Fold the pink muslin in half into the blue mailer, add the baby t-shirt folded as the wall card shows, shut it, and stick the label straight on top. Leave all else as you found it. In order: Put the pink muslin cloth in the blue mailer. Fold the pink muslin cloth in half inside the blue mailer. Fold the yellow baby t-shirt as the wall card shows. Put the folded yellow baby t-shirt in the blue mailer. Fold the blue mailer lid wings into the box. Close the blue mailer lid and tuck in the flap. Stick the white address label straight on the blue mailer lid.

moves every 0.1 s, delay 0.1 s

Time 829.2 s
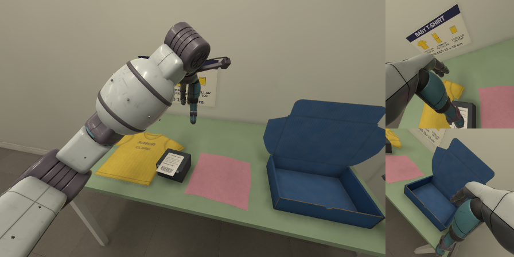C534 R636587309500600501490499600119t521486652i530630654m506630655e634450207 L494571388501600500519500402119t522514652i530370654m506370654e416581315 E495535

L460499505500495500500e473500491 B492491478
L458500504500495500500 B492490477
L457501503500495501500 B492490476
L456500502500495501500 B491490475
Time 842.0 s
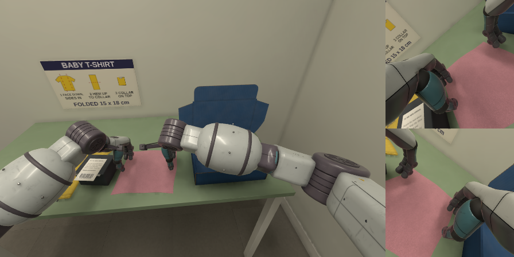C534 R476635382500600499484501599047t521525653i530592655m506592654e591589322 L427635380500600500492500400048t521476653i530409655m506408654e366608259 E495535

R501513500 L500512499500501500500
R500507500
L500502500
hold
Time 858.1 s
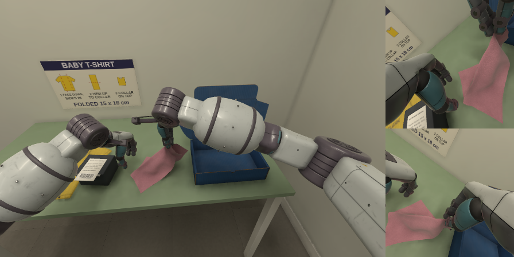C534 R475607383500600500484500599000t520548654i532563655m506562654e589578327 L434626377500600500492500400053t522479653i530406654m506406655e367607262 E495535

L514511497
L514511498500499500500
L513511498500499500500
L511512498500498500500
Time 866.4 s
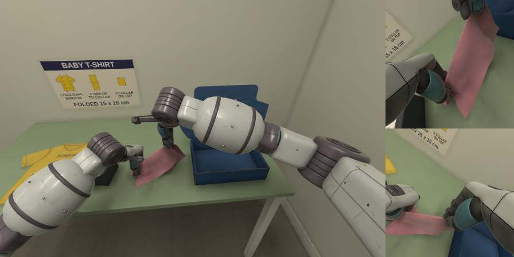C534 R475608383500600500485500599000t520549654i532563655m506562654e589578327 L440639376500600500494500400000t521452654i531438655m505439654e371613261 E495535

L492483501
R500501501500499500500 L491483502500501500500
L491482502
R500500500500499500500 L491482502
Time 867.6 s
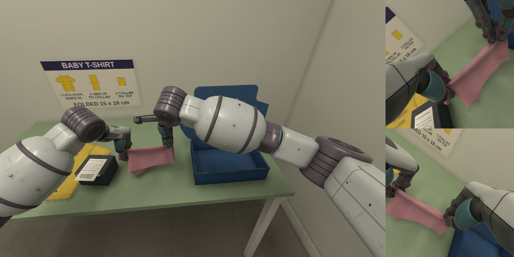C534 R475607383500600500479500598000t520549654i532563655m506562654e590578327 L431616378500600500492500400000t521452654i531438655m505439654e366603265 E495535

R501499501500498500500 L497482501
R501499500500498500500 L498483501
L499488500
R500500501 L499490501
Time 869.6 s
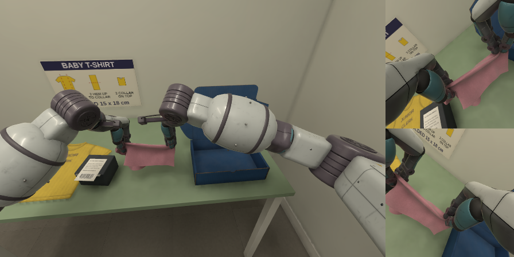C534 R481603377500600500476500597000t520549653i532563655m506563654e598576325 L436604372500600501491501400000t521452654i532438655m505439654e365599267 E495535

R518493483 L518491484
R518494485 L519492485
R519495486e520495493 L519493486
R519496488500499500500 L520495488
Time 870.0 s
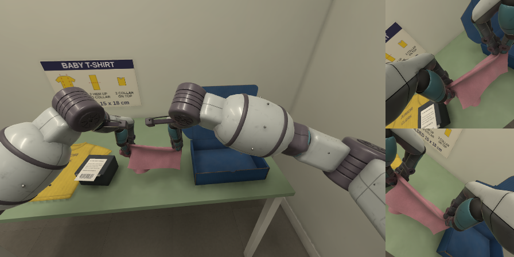C534 R488600370500600500476500597000t520549653i532563655m506563654e606575322 L444600365500600500492500400000t521452654i532438655m505439654e367600270 E495535

R520497489 L520497489
R520498490 L521498490
R521500491501500500500 L521499491501500499500
R522501492 L522499492
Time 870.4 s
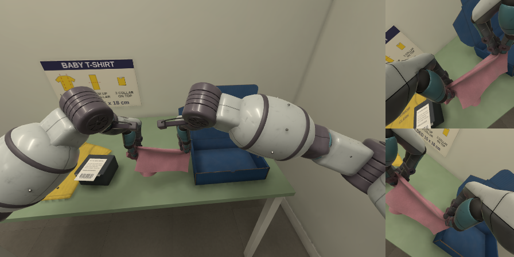C534 R495599366500600501475499597000t520549653i532563655m506563654e612574319 L451599361500600500492500400000t521452654i532438655m505439654e370601272 E495535

R523500492501500500500 L523500492502500500500
R524500493501500500500e524495485 L524500493e511502509
R525500493501500500500 L524501493501501500500
R525500493501500500500 L525500493501501499500
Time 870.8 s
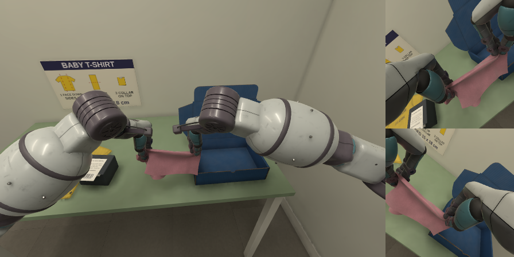C534 R506599363500600503475497597000t520550653i532563655m506563654e625573311 L462599358500600503492503400000t521452654i532438655m505439654e376603277 E495535

R526501494501500500500 L526501493502500500500
R526501495502500500500 L526500494
R527501496 L526500495501500500500
R527500496501500501500 L526500496501500499500
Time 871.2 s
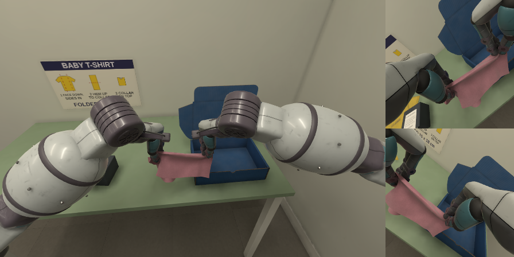C534 R517599360499600505475495597000t520550653i532563655m506563654e635573303 L473599355500600505491505400000t521452654i532438655m505439654e383606282 E495535

R526501497501500501500e525492478 L525501497502500500500
R526501498502500500500 L525500498502500500500
R526500499 L526500498
R526501500501500500500 L525500499502500499500e518501512
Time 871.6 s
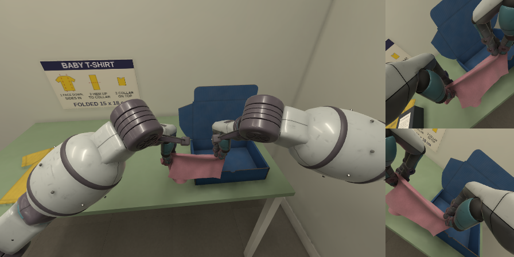C534 R526599359499600507475493597000t520550653i532563655m506563654e643570296 L482599354501600507491507401000t521452654i532438655m505439654e389607286 E495535

R526502500501500500500 L526502499e517501511
R527502500501500501500 L526502500
R528502501501500501500 L528502501501500500500
R530503502501500500500 L529503502502500500500
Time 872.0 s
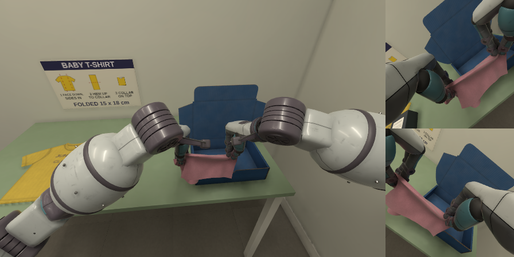C534 R539600360498600509475491596000t520550653i532563655m506563654e654566284 L495600354501600509492509401000t521452654i532438655m505439654e400609292 E495535

R530504502501500500500 L530504501
R530505502501500500500 L529505501
R529505502502500500500e519485472 L528505501501500500500
R528506501e516486474 L527506501502500500500
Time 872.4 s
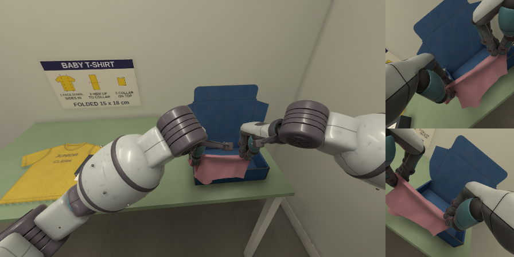C534 R549601360498599510475490596000t520550653i532563655m506563654e659564275 L505601355501599510492510401000t521452654i532438655m505439654e408610295 E495535

R526506501501500501500 L525507501
R522508501501500501500 L522507501502501499500
R519508502 L518507501e511502502
R515508502 L514508501e508501502
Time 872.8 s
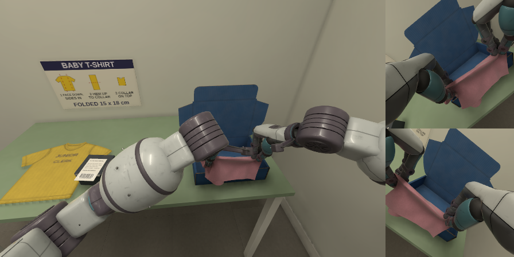C534 R561604361497599512475487596000t520550653i532563655m506563654e666558264 L517604356501599513491513401000t521452654i532438655m505440654e417611298 E495535

R511509504 L510509503
R508512509 L507512509499500500500
R506514515499500499500 L505513516498500500500
R504516522498500499500 L504516521498500500500
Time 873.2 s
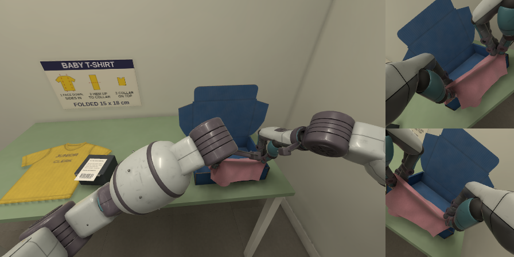C534 R565608364497599512475487596000t520550653i532563655m506563654e666559263 L521608358501599512491512401000t521452654i532438655m505440654e420612299 E495535

R502516525498500499500 L503517525498500499500
R501516526498500499500 L500516526498500500500
R500514525498500499500 L499514525498500500500
R499512524497500499500 L498512524498500500500e500496503
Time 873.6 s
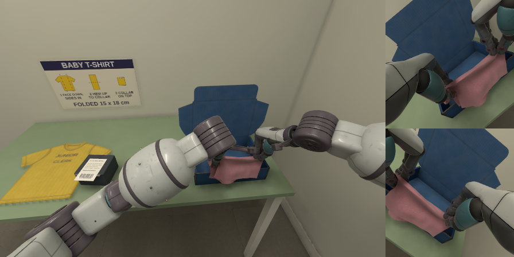C534 R566614373498600509475491596000t520550653i532563655m506563654e663563268 L522614367501600509491509401000t521452654i532438655m505440654e422612299 E495535

R498511523497500499500 L497512524497500500500e500495503
R497510523497500499500 L497510524497500499500e502495504
R497510523498500499500 L497510524497500499500
R498509522498501499500e488505518 L497508523497500500500
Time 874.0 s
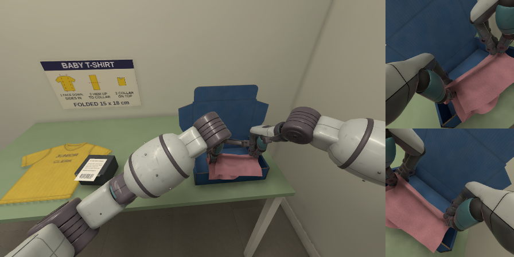C534 R565620384500600504474496597000t520550653i532563655m506563654e656568278 L521620378501600504491504400000t521452654i532438655m505440654e423610301 E495535

R498507520498501499500 L498507520497500500500
R498504516498500500500 L498505516
R499503511 L498504511499500500500
R500501506500500500500 L499501506
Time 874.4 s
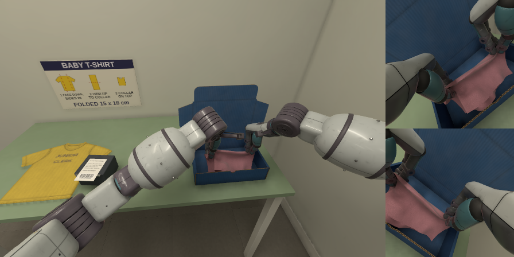C534 R564623391500600500475500597000t520550653i532563655m506563654e652570284 L520623385500600500491500400000t521452654i532438655m505440654e425609303 E495535

R500500502500500499500
hold
hold
hold
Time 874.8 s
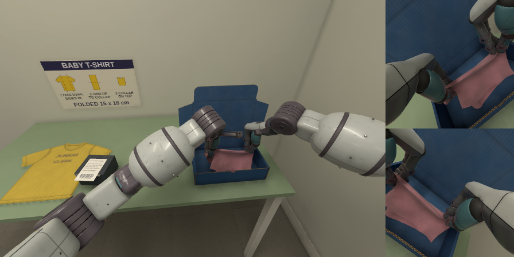C534 R564623392501600500475500597000t519550653i532563655m506563654e652570285 L520623386500600500491500400000t521452654i532438655m505440654e425609303 E495535

hold
hold
hold
hold
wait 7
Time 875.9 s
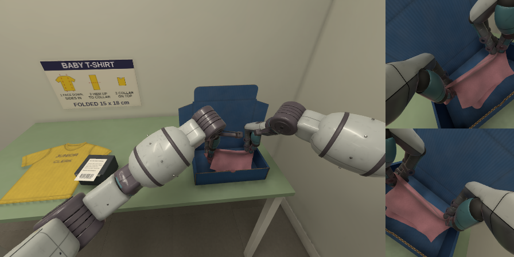C534 R564623392501600500475500597000t519550653i532563655m506563654e652570285 L520623386500600500491500400000t521452654i532438655m505440654e425609303 E495535

hold
hold
hold
hold
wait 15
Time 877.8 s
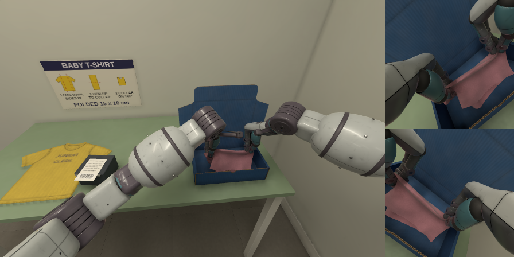C534 R564623392501600500475500597000t519550653i532563655m506563654e652570285 L520623386500600500491500400000t521452654i532438655m505440654e425609303 E495535

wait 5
R500502501 L499501502
R500504503 L499503504
R500506506 L499505507
R500508508 L498507509
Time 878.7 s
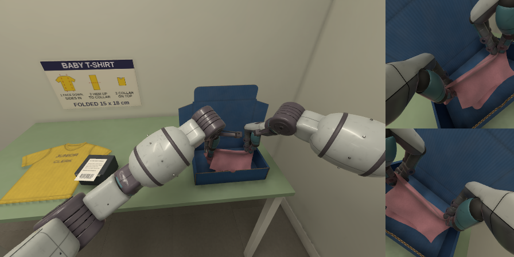C534 R564624393501600500475500597000t519550653i532563655m506563654e651571285 L520624388500600500491500400000t521452654i532438655m505440654e426609303 E495535

R499510509 L498509511
R499511510 L498510511
R500510510500501500500 L498511511
R500511510 L498511510
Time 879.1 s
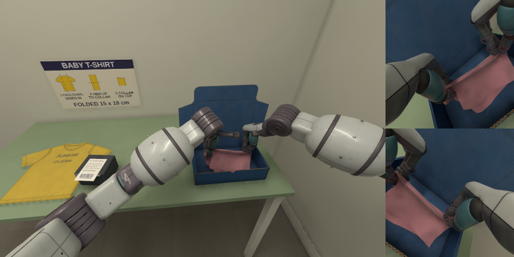C534 R564628397500600500475501597000t519550653i532563655m506563654e649573287 L519628392500600499491499400000t521452654i532438655m505440654e426609303 E495535

R499511509 L498511510501499500500
R499512509 L498511510
R500512509501500500500 L499512509
R500512509 L499512509
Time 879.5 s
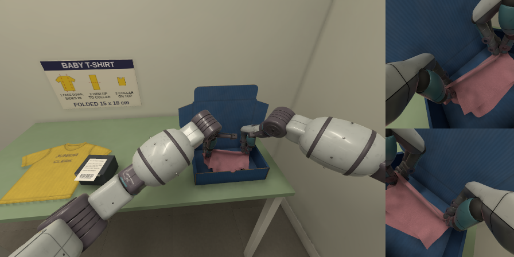C534 R563633401500600500476500597000t519550653i532563655m506563654e646575289 L519633396500600500492500400000t521452654i532438655m505440654e428610303 E495535

R500513508 L499513508e499500500
R499513508 L498513508
R499513507 L498512507
R500511506e496501504 L499511507
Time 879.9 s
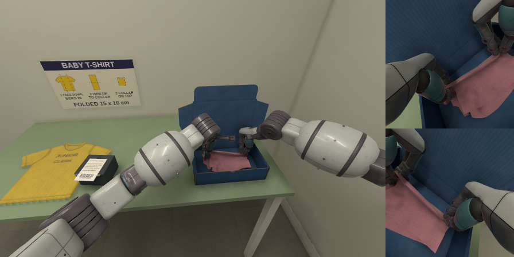C534 R563638405500600500476500597000t519550653i532563655m506563654e644578291 L519638400500600500492500400000t521452654i532438655m505440654e428610303 E495535

R500509505 L499509505
R500505504 L499507503
R500504501
R500503500
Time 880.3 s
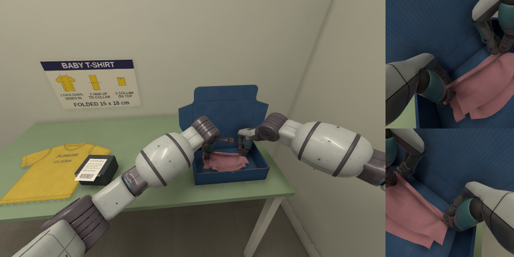C534 R563640406500600500476500597000t519550653i532563655m506563654e643578292 L518641401500600500492500400000t521452654i532438655m505440654e429610303 E495535

hold
hold
R500500500
hold
R500501500
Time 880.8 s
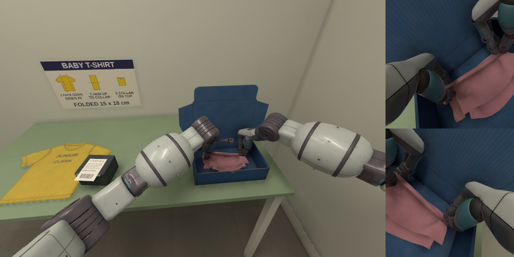C534 R563640406500600500476500597000t519550653i532563655m506563654e643578292 L518641401500600500492500400000t520452654i532438655m505440654e429610303 E495535

hold
hold
R500500500
hold
hold
hold
R500500500
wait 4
Rt505523490i497485493m500495496 Lt504475490i497514494m501503497
Rt503504497i498502498m500507499 Lt502494496i498498499m501491500
Rt502487500i499515501m500513500 Lt501511499i499490499m501483501
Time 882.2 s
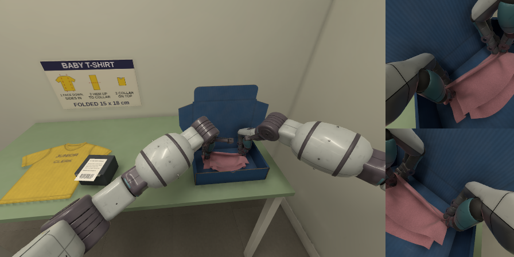C534 R563640406500600500476500597000t519551653i532563655m506564654e643578292 L518641401500600500492500400000t520452654i531438655m505439654e429610303 E495535

Rt503482501i499518500m500515500 Lt502515500i500482500m501486500
Rt503481502i499517500m500513501 Lt502517501i500479500m500489500
Rt501491500i499508499 Lt500508501i500489500m500492500
Rt500498500i500501500 Lt500502501i500498500m500495501
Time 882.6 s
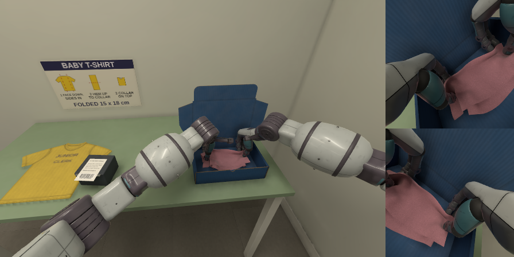C534 R563640406500600500476500597028t522534653i530582655m506581654e643578292 L518641401500600500492500400026t521466653i530417655m506422654e429610302 E495535

Ri500499500
Rm500499500 Lt500499500
hold
Rt500501500 Lm499499500
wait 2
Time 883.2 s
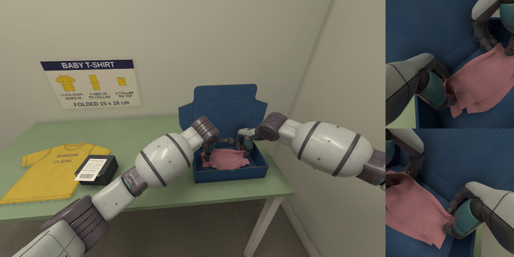C534 R563640406500600500476500597028t522534653i530582655m506582654e643578292 L518641401500600500492500400028t521466653i530418655m505417655e429610302 E495535

hold
hold
hold
Lm501500500
Lm501501500
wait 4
L499497500
R501498499 L498494500
R501494499 L498490500500501500500
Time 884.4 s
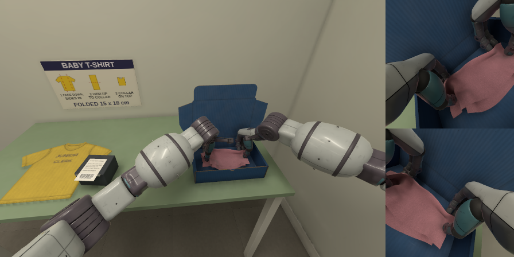C534 R563640406500600500476500597027t522534653i530582655m506582654e643578292 L518640401500600500492500400028t521466653i530418655m506418654e428610303 E495535

R501489499500500501500 L498488499
R500486500 L497485499
R500484499 L496484499
R500484499 L497482498
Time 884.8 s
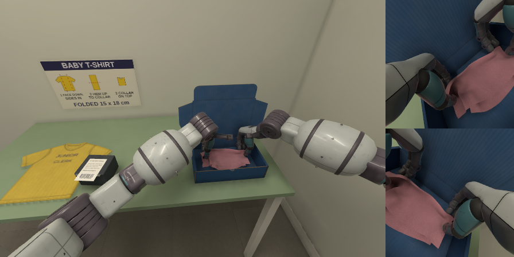C534 R563636406500600500476500597027t522534653i530582655m506582654e644577292 L517635401500600500491500400028t521466653i530418655m506418654e427609303 E495535

R500484498 L498482498
R500483497 L498483497
R501483496 L498483496
R502483495 L498483495e496492504
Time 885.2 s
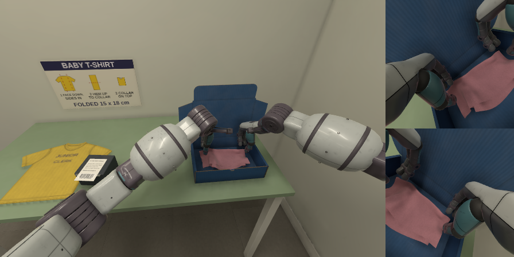C534 R563628405500600500476499597027t522534653i530582655m506582654e645574292 L516627400500600500491500400028t521466653i530418655m506418654e426606305 E495535

R502484495 L498484494
R501484495 L499485494
R501486495 L500486495
R501489496 L499489496
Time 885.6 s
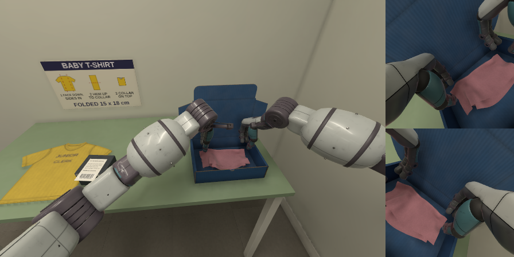C534 R564623403499600500476500597027t522534653i530582655m506582654e647572291 L515622398500600500491500400028t521466653i530418655m506418654e425604306 E495535

R501493496 L500492497
R500496498
hold
R500500500
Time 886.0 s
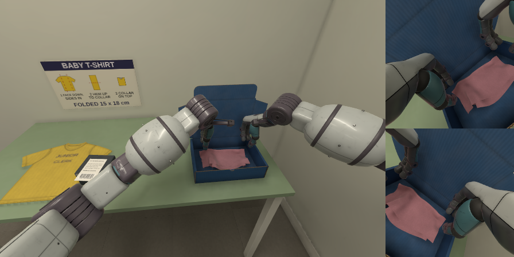C534 R564619402499600500476500597027t522534653i530582655m506582654e648571290 L515618396500600500491500400028t521466653i530418655m506418654e425603306 E495535

hold
Rt500498500i500502500m500502500 L499500499
R497500499t500495500i500505500m500506500 L497498498
R493501497500501500500t500491500i500508500m500509500e498497504 L495497496500501500500
R488502495t500489500i500510500m500510500e497500504 L491495493500502500500
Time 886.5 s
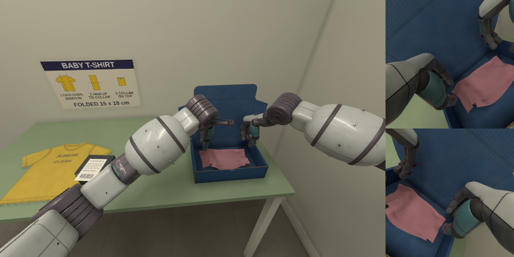C534 R563619401499600500476500597031t522532653i530584655m506584654e647571290 L515618396500600500491500400028t521466653i530418655m506418654e424604306 E495535

R485503494500502500500m500507500e495502505 L488494491500503500500
R482504494500502500500 L487493489500503500500
R481505493500502499500 L486493488499503500500
R482508493499503499500 L486494488499503500500
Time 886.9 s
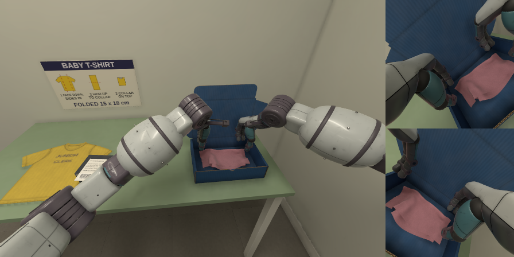C534 R557621399500600500478500598052t521522653i530594655m506594654e645572293 L510615392500600500487500401028t521466653i530418655m506418654e417604304 E495535

R483508494 L486494488500503500500
R485510494500502500500 L485495488500503500500
R485510494500502500500 L486495488499503500500
R487511495500503500500 L486496488499504500500
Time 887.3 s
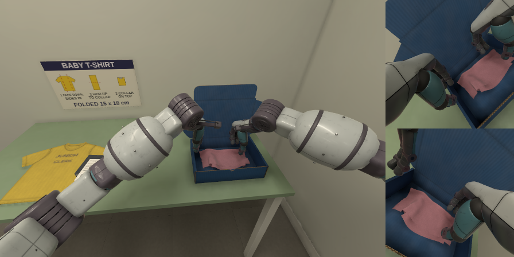C534 R550624396500600500482500598052t521522653i530594655m506594654e642575295 L504613387500600501483501401028t521466653i530418655m506418654e410605300 E495535

R489511496500503500500 L487497487499505500500e482498494
R490513496500502500500 L486497488500505500500
R490514497500502500500 L487497488500506500500
R491516497500502500500e495506503 L487498489499507500500
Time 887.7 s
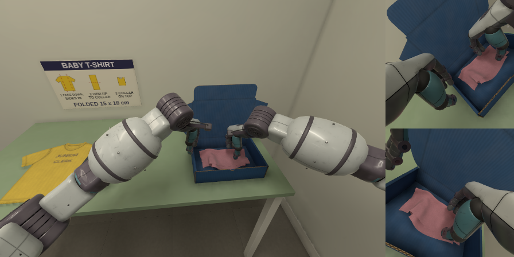C534 R546628394500600500485500599052t521522653i530594655m506594654e640578296 L499611382500600500477500403028t521466653i530418655m506418654e405604298 E495535

R493518497500502500500 L487498489499507500500
R494518498 L488498490499506500500
R495518498500502500500 L490499490500506500500
R496514499 L492500493500505500500
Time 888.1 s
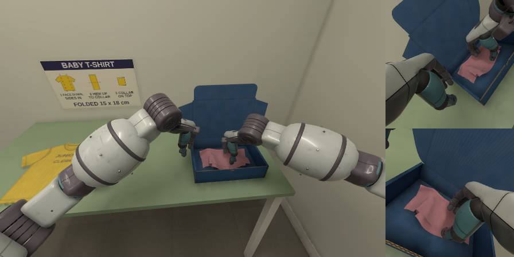C534 R542636393500600499488501599052t521522653i530594655m506594654e638582296 L493610377500600500467500406028t521466653i530418655m506418654e397604293 E495535

R498511499 L494500495
L497500497499501500500
R500502500
hold
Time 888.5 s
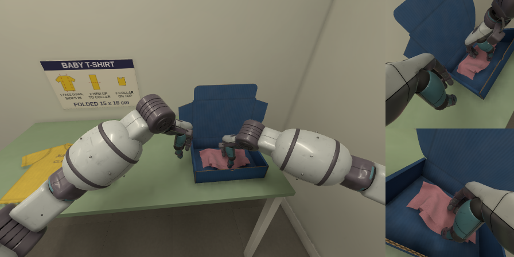C534 R542640393500600499489501599052t521522653i530594655m506594654e637583296 L491610375500600500463500407028t521466653i530418655m506418654e395604292 E495535

hold
hold
R500501500
R500502500
R500503500
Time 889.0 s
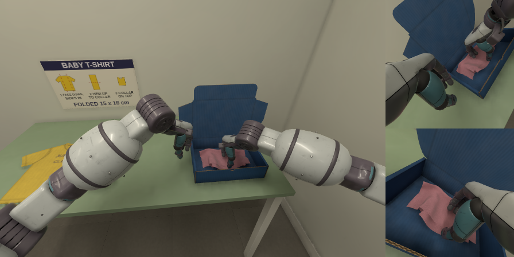C534 R541640393500600500489500599052t521522653i530594655m506594654e637584296 L491610375500600500463500407028t521466653i530418655m506418654e395604292 E495535

R500503500
R500503500
R500503500
R500503500
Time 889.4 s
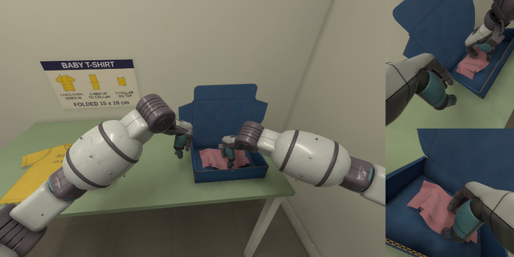C534 R541641393500600499489501599052t521522653i530594655m506594654e637584296 L491610375500600500463500407028t521466653i530418655m506418654e395604292 E495535

R500504500
R500504500
R500503500
R500503500
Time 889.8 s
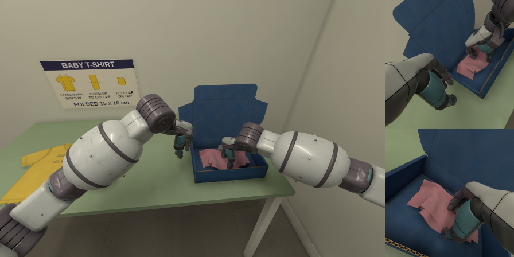C534 R541642393500600500489500599052t521522653i530594655m506594654e637585296 L491610375500600500463500407028t521466653i530418655m506418654e395604292 E495535

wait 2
Rt500505500i500497500m500497500
Rt500507500i500495500m500496500
hold
R500504500t500505500i500495500m500496501
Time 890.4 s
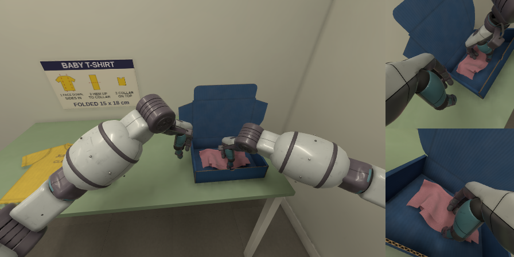C534 R541642393500600500489500599044t522526653i530591655m506590654e637585296 L491610375500600500463500407028t521466653i530418655m506418654e395604292 E495535

Rt500505500i500495500m500496501
R501503499i500494500m500495500
Rt500505500i500494500m500495500
Rt500505500i500494500m500495500
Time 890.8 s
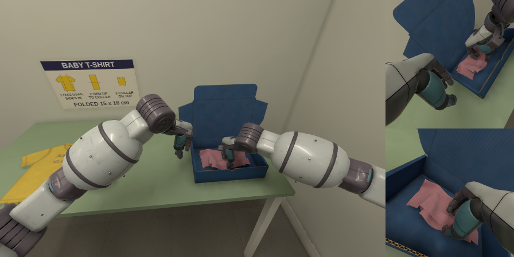C534 R542642393500600500489500599035t522530654i530584655m506586654e637585296 L491610375500600500463500407028t521466653i530418655m506418654e395604292 E495535

Rt500505500i500494500m500495500
Rt500506500i500494500m500495500
R500504500t500506500i500493500m500495500
Rt500506499i500493499m500495500
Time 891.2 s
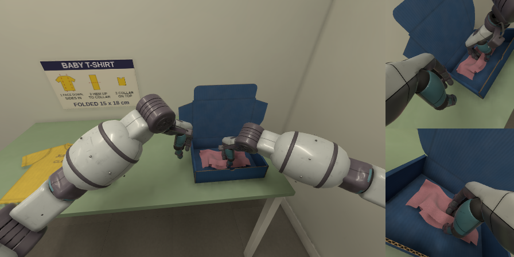C534 R542642393500600500489500599025t522535654i530579655m506579654e637585296 L491610375500600500463500407028t521466653i530418655m506418654e395604292 E495535

Rt500507499i500492499m500495500
R500503499t500506499i500492499m500495500
Rm500495500
Rt500505500i500495500m500495500 L500500501
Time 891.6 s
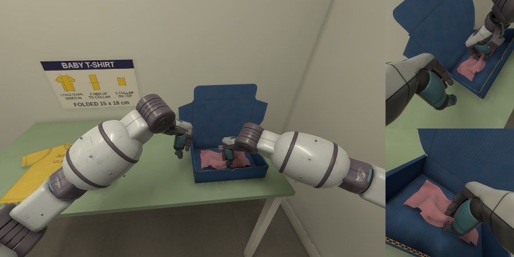C534 R542642393500600500489500599012t522540653i530571655m506573654e637585296 L491610375500600500463500407028t521466653i530418655m506418654e395604292 E495535

R500503500i500495500m500495500
Rt500505500i500494500m500495500
R500504500t500507499i500493499m500495500
Rt500508499i500492499m500495500
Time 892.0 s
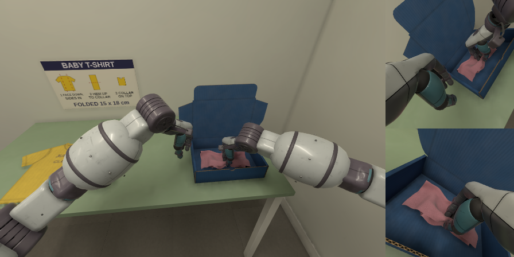C534 R542642393500600500489500599007t522541654i530568656m506568655e637585296 L491610375500600500463500407028t521466653i530418655m506418654e395604293 E495535

Rt500506499i500497499m500495500
R500503499t500502500m500494500
Rt501508498i500492498m500498499
Rt502520494i499484495m500496497
